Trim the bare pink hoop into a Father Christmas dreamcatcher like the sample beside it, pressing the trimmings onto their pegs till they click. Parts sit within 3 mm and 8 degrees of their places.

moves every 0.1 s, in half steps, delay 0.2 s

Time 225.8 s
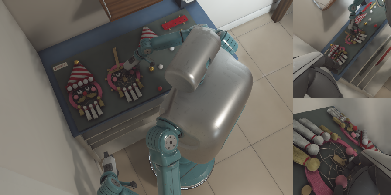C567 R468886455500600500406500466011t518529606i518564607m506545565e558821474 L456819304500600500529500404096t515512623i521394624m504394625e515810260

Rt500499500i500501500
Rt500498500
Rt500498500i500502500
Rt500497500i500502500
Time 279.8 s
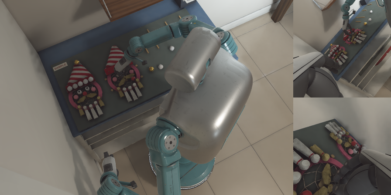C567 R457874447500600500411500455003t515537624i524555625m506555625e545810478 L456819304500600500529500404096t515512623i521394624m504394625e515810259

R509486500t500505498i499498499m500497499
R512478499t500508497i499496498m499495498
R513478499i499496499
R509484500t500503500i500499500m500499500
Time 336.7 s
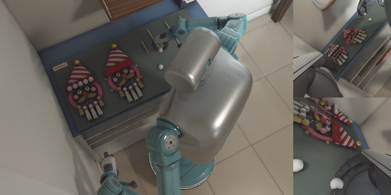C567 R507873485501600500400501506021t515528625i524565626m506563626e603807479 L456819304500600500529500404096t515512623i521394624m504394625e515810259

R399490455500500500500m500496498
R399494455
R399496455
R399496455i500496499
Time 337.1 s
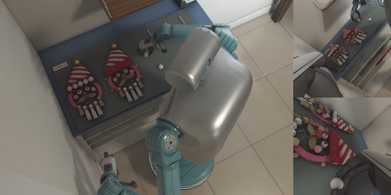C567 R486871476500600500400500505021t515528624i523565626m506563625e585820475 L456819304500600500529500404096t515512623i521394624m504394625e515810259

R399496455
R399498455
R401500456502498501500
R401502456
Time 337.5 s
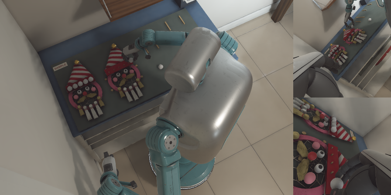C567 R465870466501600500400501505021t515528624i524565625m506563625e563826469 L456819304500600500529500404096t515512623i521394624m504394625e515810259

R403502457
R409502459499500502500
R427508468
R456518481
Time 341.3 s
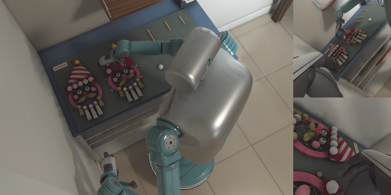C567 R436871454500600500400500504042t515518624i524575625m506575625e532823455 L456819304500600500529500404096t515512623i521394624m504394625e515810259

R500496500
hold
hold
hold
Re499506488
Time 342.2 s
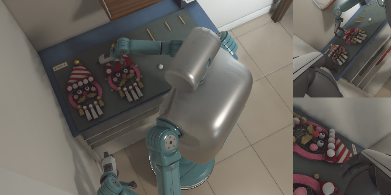C567 R436868454500600500400500503042t515518624i524575625m506575625e532823454 L456819304500600500529500404096t515512623i521394624m504394625e515810259

hold
hold
R518498508
R540498518e541514527
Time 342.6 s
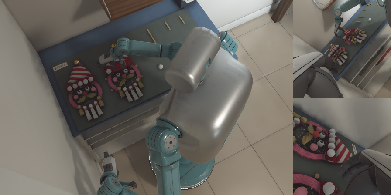C567 R436868454500600500400500503042t515518624i524575625m506575625e531825450 L456819304500600500529500404096t515512623i521394624m504394625e515810259

R567498532
R587498541
R601498545
R604498546498502499500
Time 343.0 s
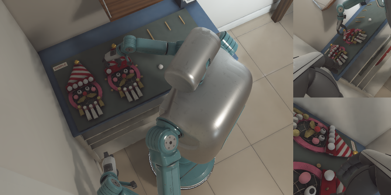C567 R446868458500600501400500504042t515518624i524575625m506575625e539828455 L456819304500600500529500404096t515512623i521394624m504394625e515810259

R604498546
R604498546
R606498543
R608500537
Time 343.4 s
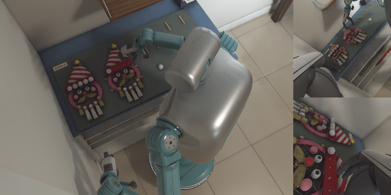C567 R467867468499600500400499504042t515518624i524575625m506575625e560831462 L456819304500600500529500404096t515512623i521394624m504394625e515810259

R610500533
R610502529
R612502523
R613504517
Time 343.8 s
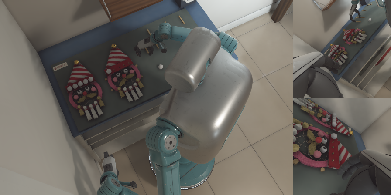C567 R490867476499600500400499504042t515518624i524575625m506575625e583827467 L456819304500600500529500404096t515512623i521394624m504394625e515810259

R614504514
R614506509501502498500e606434488
R613506502e600432477
R615506498e593428469
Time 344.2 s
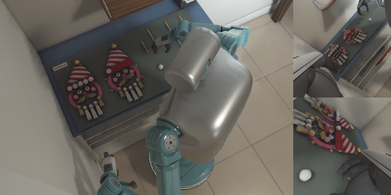C567 R514867479499600500400499505042t515518624i524575625m506575625e606816469 L456819304500600500529500404096t515512623i521394624m504394625e515810259

R615508496e585428461
R616510495e578436447
R616510495e569458423
R617508497e559484397
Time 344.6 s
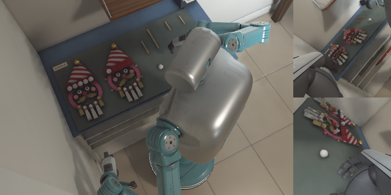C567 R535868479499600500400499505042t515518624i524575625m506575625e626802463 L456819304500600500529500404096t515512623i521394624m504394625e515810259

R617508497e546502381
R618508495e529512380
R615506496e514518384
R614508496e501524395
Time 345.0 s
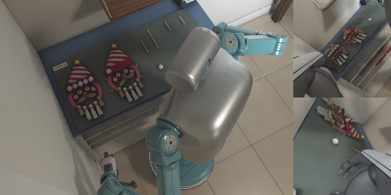C567 R562870478500600500400500506042t515518624i524575625m506575625e639797443 L456819304500600500529500404096t515512623i521394624m504394625e515810259

R609508496e487532411
R598510495e480536428
R569516498e476538456
R536524498e476536476
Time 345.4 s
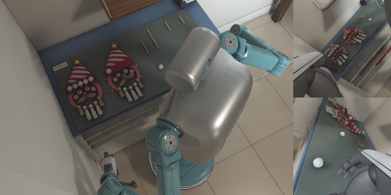C567 R586871477499600500400499506042t515518624i524575625m506575625e640801420 L456819304500600500529500404096t515512623i521394624m504394625e515810259

R513518499501500498500e484524491
R504508502
hold
hold
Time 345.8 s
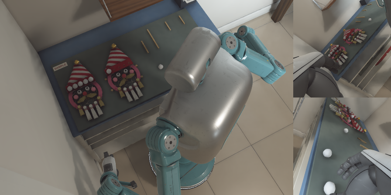C567 R593874477500600500400500505042t515518624i524575625m506575625e635808413 L456819304500600500529500404096t515512623i521394624m504394625e515810259

hold
R499516497
R499532497
R498538499
R498532499499500502500
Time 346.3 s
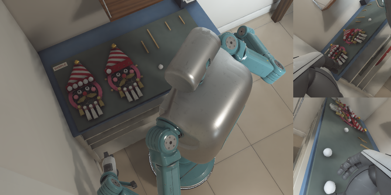C567 R593876477500600500400500505042t515518624i524575625m506575625e635809413 L456819304500600500529500404096t515512623i521394624m504394625e515810259

R500518500
R500506500
hold
hold
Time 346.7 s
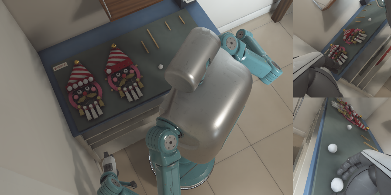C567 R593882477499600500400499506042t515518624i524575625m506575625e633811414 L456819304500600500529500404096t515512623i521394624m504394625e515810259

Rt500506500i500495500m500495500
hold
Rt500505500i500495500m500495500
Rt500504500i500495500m500495500
Rt500504500i500495500m500495500
Rt500504500i500495500m500495500
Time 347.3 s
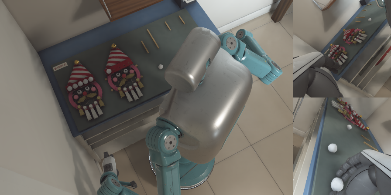C567 R593882477499600500400499506032t515524624i524570625m506570625e633812414 L456819304500600500529500404096t515512623i521394624m504394625e515810259

Rt500505500i500495500m500495500
Rt499500500i500499500m500495500
Rt500502499i500499499m500499499
R500502500t500507498i499497499m500498499
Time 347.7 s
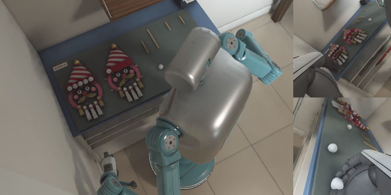C567 R593882477499600500400499506023t515527625i524565626m506565626e633812414 L456819304500600500529500404096t515512623i521394624m504394625e515810259

Rt501508498m500499499
hold
R498490499t500506499
R494474499
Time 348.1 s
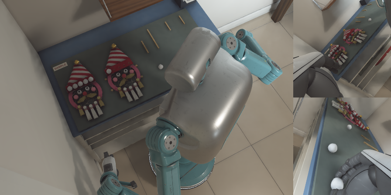C567 R593882477499600500400499506022t515527624i524565625m506564625e633812414 L456819304500600500529500404096t515512623i521394624m504394625e515810259

R477464497500506500500
R450468493500514500500
R423478490500520500500
R403488487500524500500
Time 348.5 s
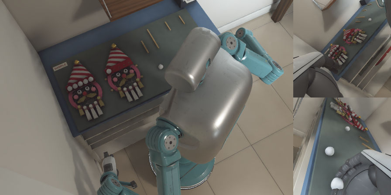C567 R591878476499600500400499507022t515528624i524565625m506564625e634810413 L456819304500600500529500404096t515512623i521394624m504394625e515810259

R393494485500526500500
R388496485500528500500e466538498
R388496485499528502500t501506499i500496499m500497499e470534509
R388496485499528502500t501507499e470536519
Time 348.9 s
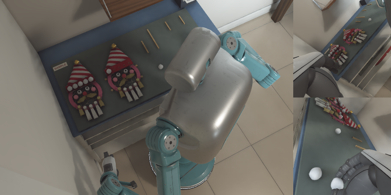C567 R572875474500600500403500523022t515528624i524565625m506564625e630815410 L456819304500600500529500404096t515512623i521394624m504394625e515810259

R388498485500528500500t501508498m500496498e461542524
R387496487500528500500i499496499e450548528
R390496486500528500500e439552530
R390496486500528500500m500497499e431552533
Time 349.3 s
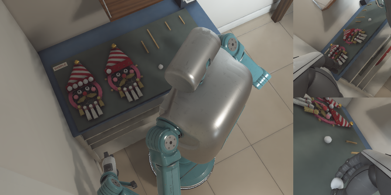C567 R548874471500600500409500542021t515528624i524565625m506564625e622823413 L456819304500600500529500404096t515512623i521394624m504394625e515810259

R390496486500528500500e421550535
R389496488500528500500e415546539
R390498486500528500500e407540542
R388496485500528500500e402534544
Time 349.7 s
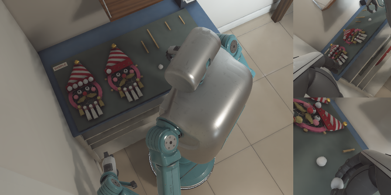C567 R525873468500600500420501559021t515528624i524565625m506564625e608834420 L456819304500600500529500404096t515512623i521394624m504394625e515810259

R388496485501528503500e396526546
R388496485501528503500e393516549
R390496486500526500500e387506548
R388496485500526500500e382494544
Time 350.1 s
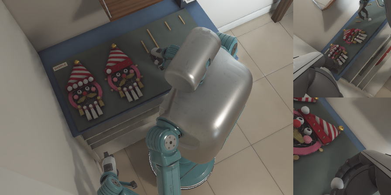C567 R502873465500600500433500575021t515528624i524565625m506564625e587841429 L456819304500600500529500404096t515512623i521394624m504394625e515810259

R388496485499528502500e379484541
R388494485499528502500e379474536
R388494485500526500500e376466517
R389496488500526500500e376460489
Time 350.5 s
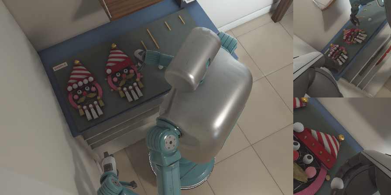C567 R478872462500600500450500586021t515528624i524565625m506564625e562841439 L456819304500600500529500404096t515512623i521394624m504394625e515810259

R391496484499526502500e381450482
R396498482499526502500e385436493
R418504488499520502500e407436503
R451516496500512500500e443452505
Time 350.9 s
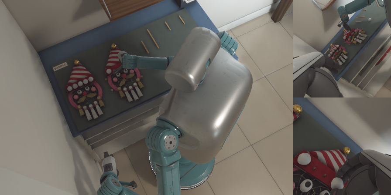C567 R455871459500600500467500595021t515528624i524565625m506564625e536832439 L456819304500600500529500404096t515512623i521394624m504394625e515810259

R478518499500506500500e472476503
R494512499e491492500
hold
hold
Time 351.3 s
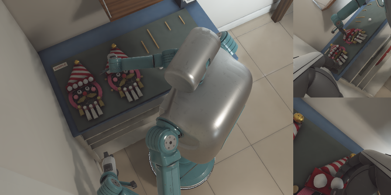C567 R443873457500600501478499597021t515528624i524565625m506564625e522822439 L456819304500600500529500404096t515512623i521394624m504394625e515810259

hold
R502502501499500502500
R502506501e501498507
R500510500e500496511
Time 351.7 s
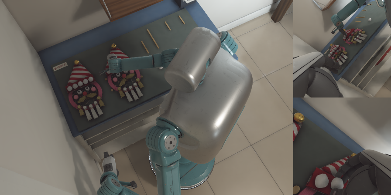C567 R443874457500600500478500597021t515528624i524565625m506564625e522822439 L456819304500600500529500404096t515512623i521394624m504394625e515810259

R499512502e496494509
R500514500e498496505
R500512500e498496505
hold
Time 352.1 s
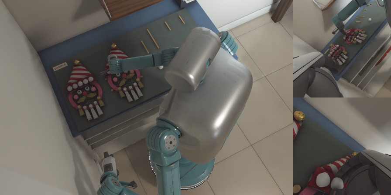C567 R443876457499600500478500597021t515528624i524565625m506564625e522821441 L456819304500600500529500404096t515512623i521394624m504394625e515810259

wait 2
Rt501506499i500497499m500498499
Rt500502500i500499500m500499500
Rt500499500i500501500m500501500
Rt500499500i500502500
R500502500t500498500i500502500m500502500
Rt500498500i500503500m500503500
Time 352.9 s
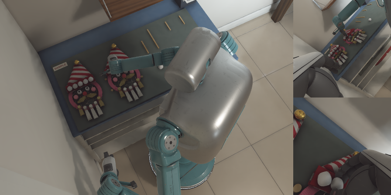C567 R443877457499600500478500597023t515527625i524565626m506565625e521821441 L456819304500600500529500404096t515512623i521394624m504394625e515810259

Rt500494500i500506500m500506500
Rt500492500i500508500m500509500
Rt500494500
hold
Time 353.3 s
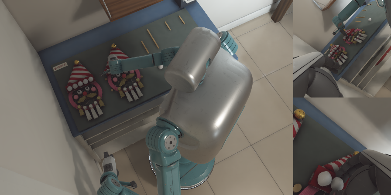C567 R443877457499600500478500597028t515525625i524568625m506567625e521821441 L456819304500600500529500404096t515512623i521394624m504394625e515810259

hold
hold
R500496500
R504482500e504498515
R514468502e513500530
